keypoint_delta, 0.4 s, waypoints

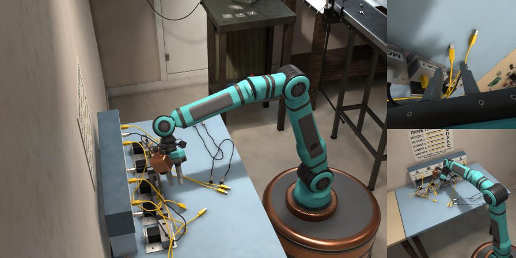R -117 1178 1262, 18 83 -52, 89 -36 -27, 31. Base. Camera 1283, -2 59 81, 100 4 0

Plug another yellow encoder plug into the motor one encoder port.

R525548456479507519473511501 B500500500
